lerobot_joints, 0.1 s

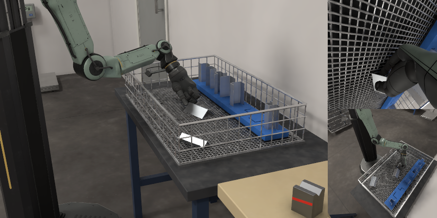R joints -48 11 85 -41 -88 -39, 508 211 41, 34 -85 -40, 48 52 -70, 4, tips 19 39 149, 21 72 150, 8 53 90, -13 49 79. Torso joints 649. Base. Camera 709 -1371 644, -17 92 -36, 98 17 -4
{"j1.pos": -48.1, "j2.pos": 11.4, "j3.pos": 84.5, "j4.pos": -41.5, "j5.pos": -88.5, "j6.pos": -39.1, "grip.pos": 4, "thumb_x.pos": 19.5, "thumb_y.pos": 38.9, "thumb_z.pos": 148.6, "index_x.pos": 21.5, "index_y.pos": 72.1, "index_z.pos": 149.6, "middle_x.pos": 8.0, "middle_y.pos": 52.5, "middle_z.pos": 90.1, "ring_x.pos": -13.4, "ring_y.pos": 48.5, "ring_z.pos": 79.4, "t1.pos": 649.4, "forward.pos": 0.0, "left.pos": 0.0, "turn_left.pos": 0.0}

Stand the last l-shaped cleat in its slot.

{"j1.pos": -48.2, "j2.pos": 11.4, "j3.pos": 84.3, "j4.pos": -41.5, "j5.pos": -88.4, "j6.pos": -39.0, "grip.pos": 0, "thumb_x.pos": 19.5, "thumb_y.pos": 43.9, "thumb_z.pos": 148.6, "index_x.pos": 21.5, "index_y.pos": 70.1, "index_z.pos": 150.6, "middle_x.pos": 8.0, "middle_y.pos": 52.5, "middle_z.pos": 90.4, "ring_x.pos": -13.4, "ring_y.pos": 48.5, "ring_z.pos": 79.3, "t1.pos": 649.3, "forward.pos": 0.2, "left.pos": 0.0, "turn_left.pos": 0.0}
